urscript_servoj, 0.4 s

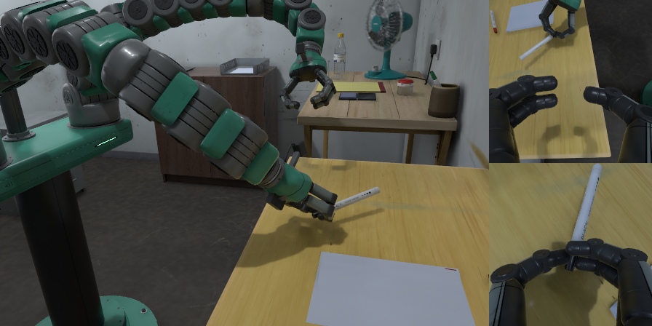R joints -18 22 17 12 37 16 -19, 894 -94 30, 47 54 -70, 87 -41 26, 0, tips 0 -9 129, 12 3 128, -12 12 131. L joints -18 20 21 7 26 31 -22, 800 130 174, 15 -71 -68, -98 -2 -19, 28, tips 0 23 129, 12 -22 130, -12 -22 130. Camera 1034 -742 398, -39 84 -37, 92 40 -4
servoj([-0.3182, 0.3803, 0.3044, 0.2088, 0.6523, 0.2814, -0.3352]) # right
rq_move(255) # right
set_thumb([0.000, -0.009, 0.129]) # right
set_index([0.012, 0.003, 0.128]) # right
set_middle([-0.012, 0.012, 0.131]) # right
servoj([-0.3159, 0.3434, 0.3664, 0.1214, 0.4594, 0.5363, -0.3900]) # left
rq_move(198) # left
set_thumb([0.000, 0.023, 0.129]) # left
set_index([0.012, -0.022, 0.130]) # left
set_middle([-0.012, -0.022, 0.130]) # left

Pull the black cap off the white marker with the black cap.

servoj([-0.3178, 0.3717, 0.3053, 0.2076, 0.6313, 0.2885, -0.4098]) # right
set_thumb([0.000, -0.003, 0.125]) # right
set_index([0.012, 0.003, 0.127]) # right
set_middle([-0.012, 0.001, 0.126]) # right
servoj([-0.3593, 0.3886, 0.3934, 0.0865, 0.6376, 0.5514, -0.6787]) # left
set_thumb([0.000, 0.024, 0.129]) # left
